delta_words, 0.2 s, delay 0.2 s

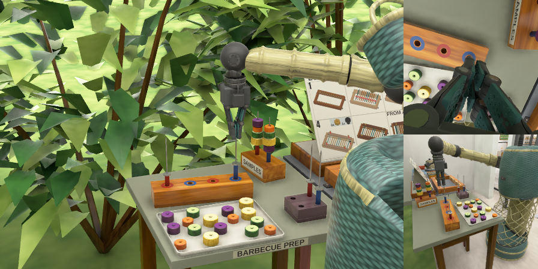R 93 687 1860, 0 100 0, 98 0 20, 3. Camera 891, 0 35 94, 100 1 0

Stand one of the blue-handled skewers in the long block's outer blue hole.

R down 14 near 1 tipaway 0 close 3
